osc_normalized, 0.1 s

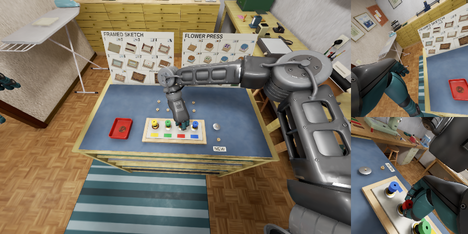R 461 -167 941, 0 0 -100, -100 6 0, 19, tips 14 29 124, 24 63 125, 6 63 125, -10 43 55. L 560 272 1213, 0 0 -100, -100 0 0, 96, tips 15 12 123, 21 -106 124, 4 -106 125, -13 -107 122. Base. Head -24 58. Camera 223 -28 1430, 49 -22 -85, -41 -91 0

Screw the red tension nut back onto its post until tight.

[-0.002, -0.003, 0.000, -0.003, 0.001, -0.316, 0.90, 0.000, 0.000, 0.000, 0.000, 0.000, 0.000, 0.000, 0.000, 0.000, 0.000, 0.000, 0.000, 0.000, 0.000, 0.000, 0.000, 0.000, 0.000, -1.00, 0.000, 0.000, 0.000, 0.000, 0.000, 0.000, 0.000, 0.000, 0.000, 0.000, 0.000, 0.000, 0.000, 0.000, 0.000, 0.000, 0.000]
